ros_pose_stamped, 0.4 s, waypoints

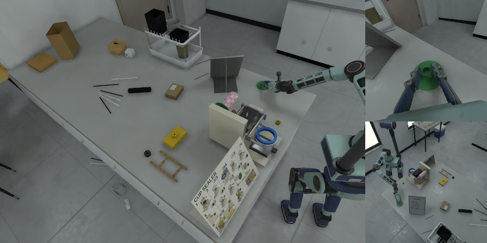R 701 377 28, 73 40 -55, 48 -88 0, 34. Base. Camera -626 700 1243, 60 17 -78, 12 -99 -11
pose: {position: {x: 0.7012, y: 0.3765, z: 0.0276}, orientation: {x: -0.853, y: -0.218, z: -0.459, w: 0.117}}
gripper: {position: 0.0337}
base: {forward: 0.0000, left: 0.0000, turn_left: 0.000}

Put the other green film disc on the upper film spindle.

pose: {position: {x: 0.6849, y: 0.3877, z: 0.0871}, orientation: {x: -0.868, y: -0.201, z: -0.429, w: 0.148}}
gripper: {position: 0.0198}
